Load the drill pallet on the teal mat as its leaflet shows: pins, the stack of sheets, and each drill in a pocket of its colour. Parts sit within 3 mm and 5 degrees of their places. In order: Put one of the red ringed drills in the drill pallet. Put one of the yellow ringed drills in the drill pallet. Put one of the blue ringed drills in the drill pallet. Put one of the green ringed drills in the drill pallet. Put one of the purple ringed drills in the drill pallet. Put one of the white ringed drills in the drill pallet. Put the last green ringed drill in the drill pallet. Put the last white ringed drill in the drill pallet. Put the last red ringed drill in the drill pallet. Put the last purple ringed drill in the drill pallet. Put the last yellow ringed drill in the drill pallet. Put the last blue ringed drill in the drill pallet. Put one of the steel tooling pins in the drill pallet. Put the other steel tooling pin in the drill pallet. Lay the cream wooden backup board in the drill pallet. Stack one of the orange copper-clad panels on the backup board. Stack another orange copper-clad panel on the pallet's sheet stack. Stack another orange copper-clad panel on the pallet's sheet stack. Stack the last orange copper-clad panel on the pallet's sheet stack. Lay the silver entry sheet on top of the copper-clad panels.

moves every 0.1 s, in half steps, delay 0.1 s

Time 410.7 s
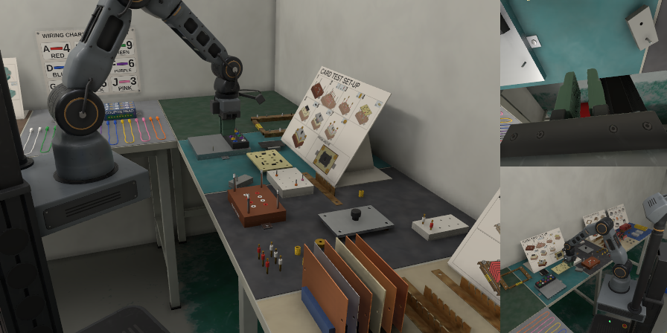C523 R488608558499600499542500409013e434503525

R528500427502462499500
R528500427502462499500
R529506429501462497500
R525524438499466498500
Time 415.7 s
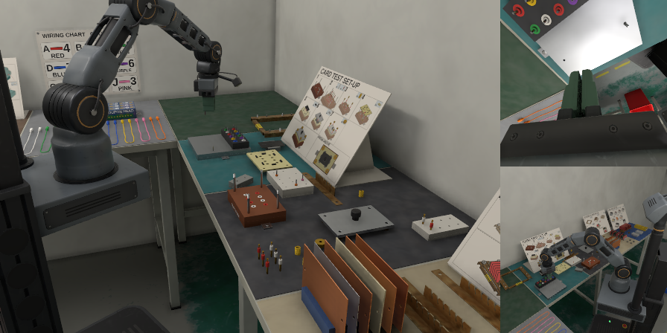C523 R467606617499600498489498401002e429518554

R491580535502514499500
R495588516
R499578504
R500558500
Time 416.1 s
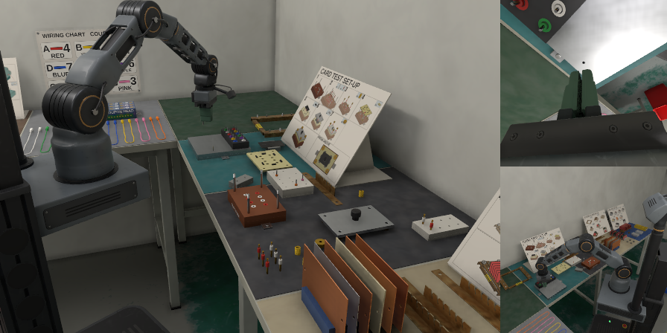C523 R464619623500600499480499402002e430525560

R502530499
R502510499
hold
R499500498
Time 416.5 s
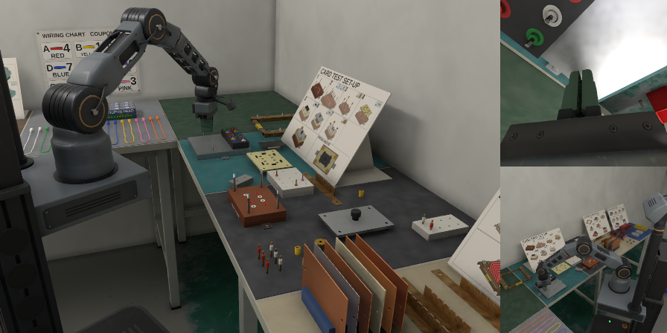C523 R465627624500600500481499402002e432529563

hold
R502504499
R503510501
R503512501
R503512501
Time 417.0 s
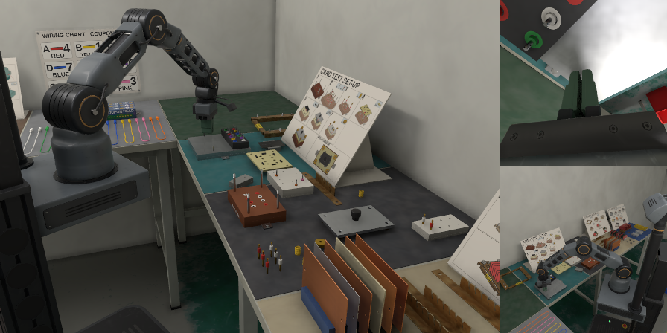C523 R465629624500600499481499402002e432530563

R502510499
R500512500
R500514500
R500514500
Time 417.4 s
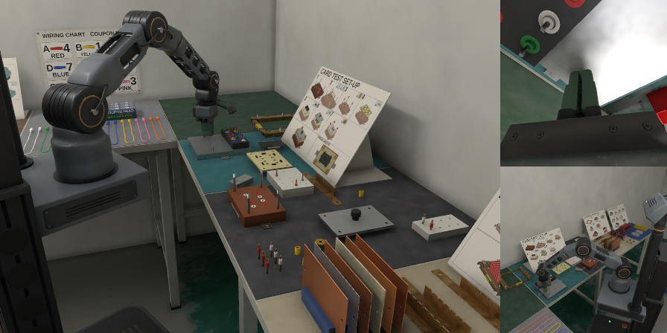C523 R465631624500600499481499402002e432531564

R500510500
R500506500
hold
hold
R500500500
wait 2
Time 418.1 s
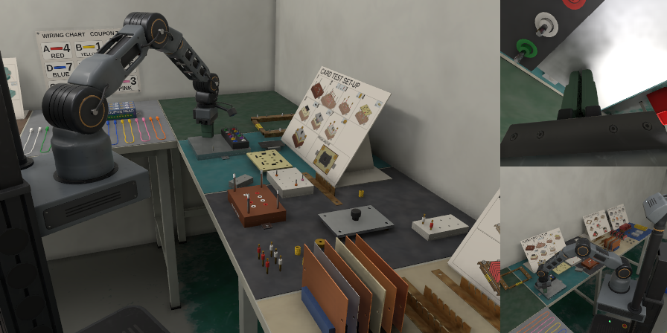C523 R465632624500600499481499402002e432532564

hold
R500500500500500500512
hold
hold
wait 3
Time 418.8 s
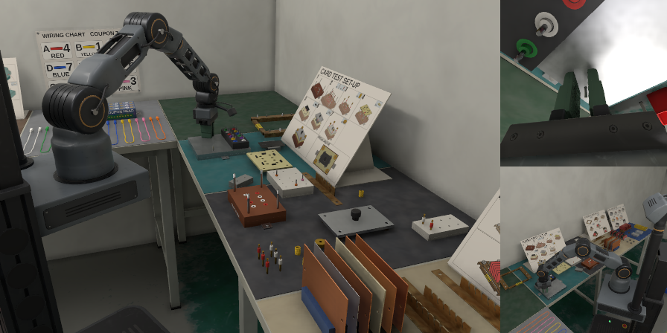C523 R465632624500600499481499402014e432532564

R500490500
R500466500
R502436499
R501408497
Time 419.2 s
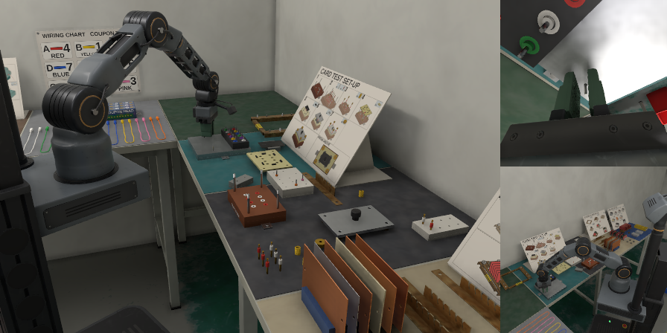C523 R465628624500600500481500402014e431528562

R510398486
R527410461496504501500
R544436436493508504500
R558460417494510506500
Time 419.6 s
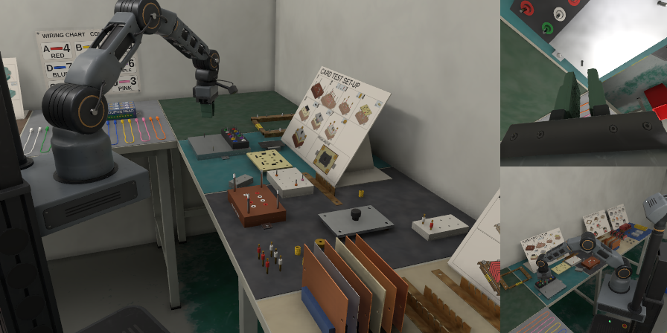C523 R469609619499600498479498402014e431518554

R563476407494510506500
R565484406493510504500
R566484408493510504500
R565484406496512506500
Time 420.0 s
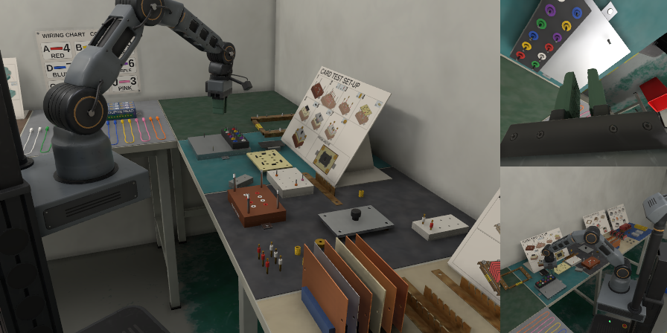C523 R480604602495600495473494404014e435514547

R566484408498512505500
R565484406497514503500
R568484407499514503500
R568484407499514503500
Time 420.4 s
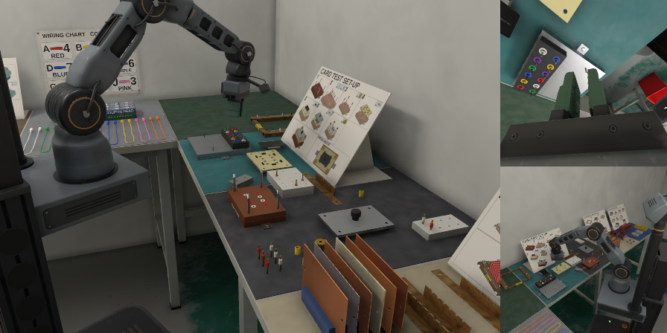C523 R493601583491599493465490407014e440512538

R566484408499512503500
R565484410500512500500
R558486417502512499500
R546488436502508499500
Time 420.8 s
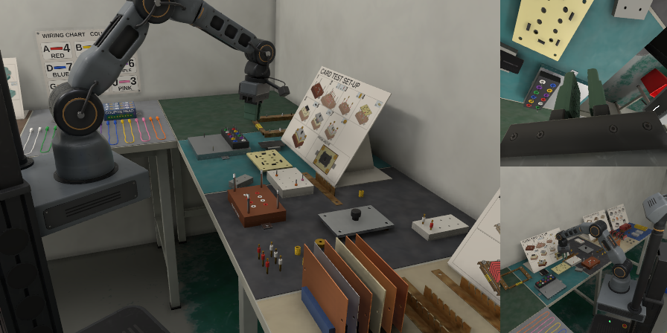C523 R507597563489599494456490411014e445512529

R530492458499506498500
R513498483
R503500497
hold
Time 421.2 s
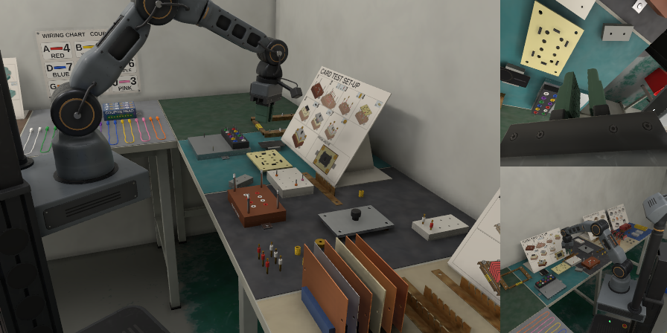C523 R514596554490599495452491413014e448512525

hold
B498500498
B490500488
B478501471
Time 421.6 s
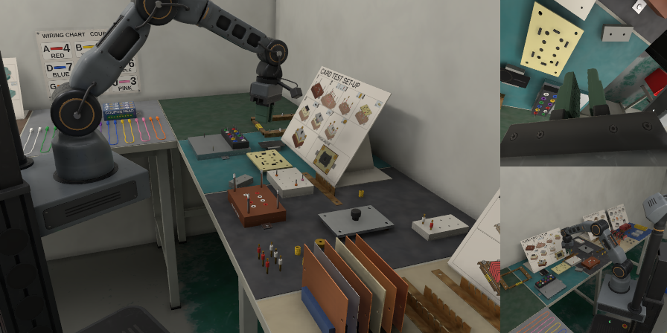C523 R514596553490599495452491413014e448512525

R498498494 B466501453
R500498494 B457502441
B449503433
B445504426
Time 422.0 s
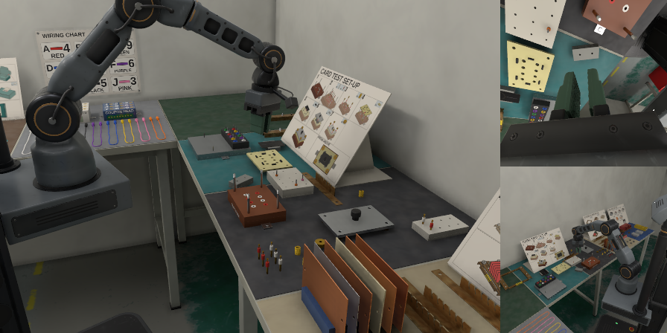C523 R509596520489599497438490422014e438512503

R499498496 B444504428
R500500500 B448503433
B455503444
B465502455
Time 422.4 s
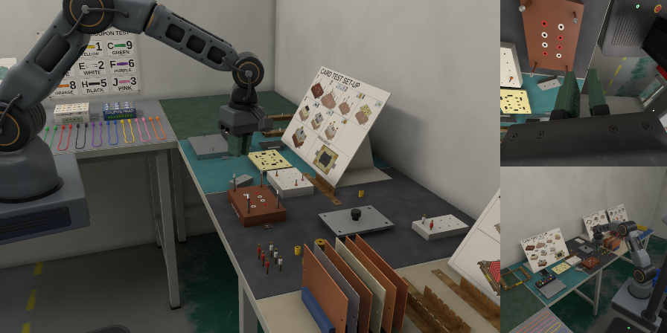C523 R496595486489599499425491434014e426512484

B476501471
R501500504 B491500489
R503502508 B505500496
B519500494
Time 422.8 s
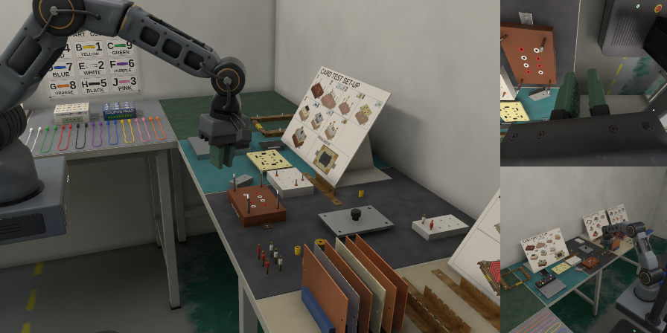C523 R490595474489599500421491440014e418512474

B532500488
B544500482
B554499477
R504502499 B561499474
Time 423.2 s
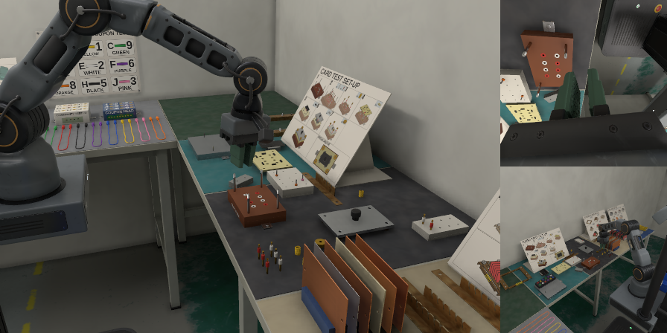C523 R503595474489599500419491442014e428512476

R501500497 B564498474
B566499475
B564499476
B560499479
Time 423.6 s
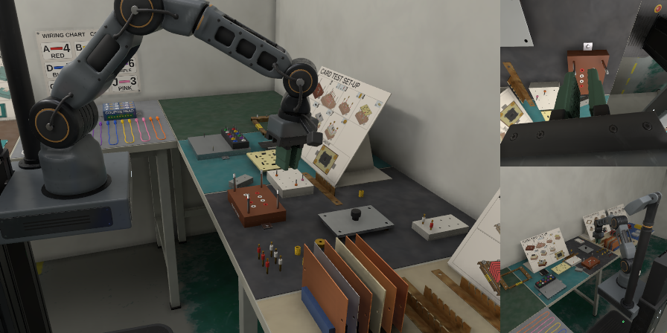C523 R532596471489599501414491449014e460512480

B551499480
B542499484
B528500490
R496498501 B515500496
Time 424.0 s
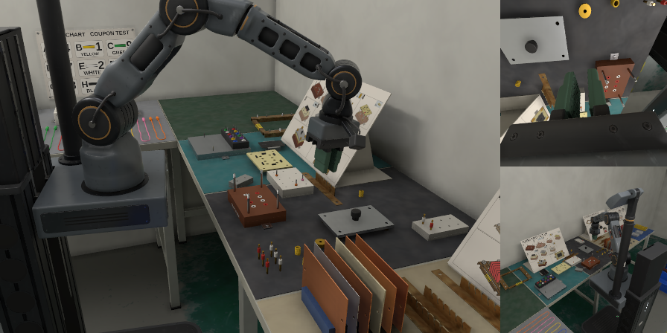C523 R548596468488599501412490453014e475512480

hold
hold
hold
hold
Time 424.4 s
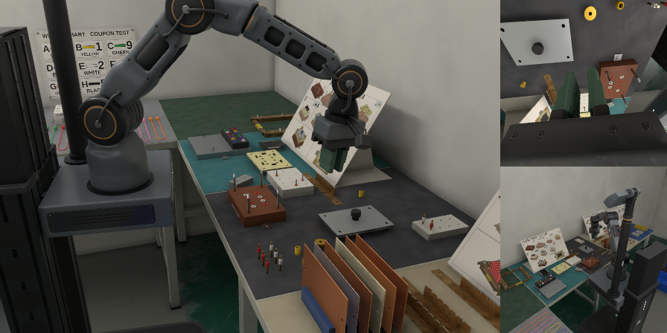C523 R549596468489599502412491454014e478512480

R500498477500502500500 B500500500
R498494450499506498500
R499490424501508497500
R503486408501508496500
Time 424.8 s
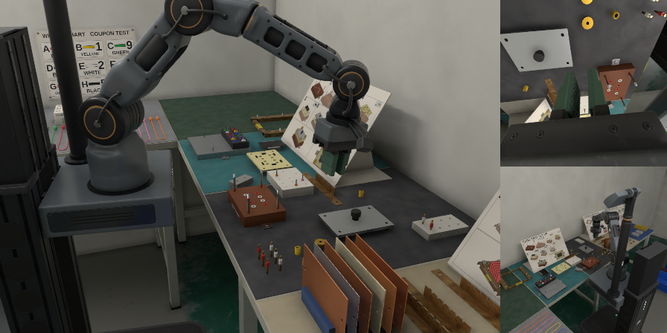C523 R549595459490599502410492457014e478513477

R504486399501510496500
R503488398498510494500
R504488399498508494500
R504484399498508494500
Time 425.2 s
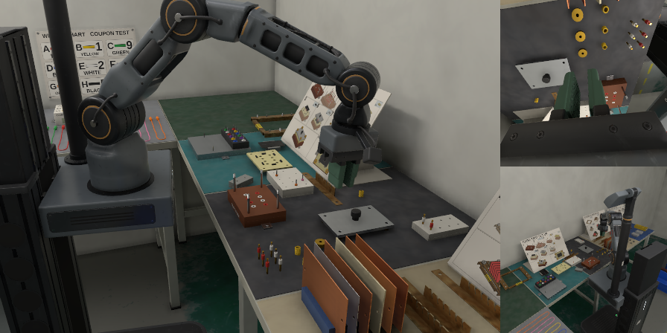C523 R550592440493600502408494462014e478515470

R505486397497508492500
R504490401495506491500
R504506420496504493500
R503524440496504495500
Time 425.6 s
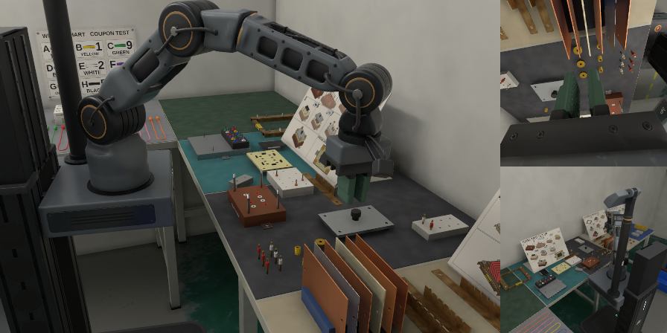C523 R551590418499600501406499467014e480521459

R503538465
R502538487
R500524500
hold
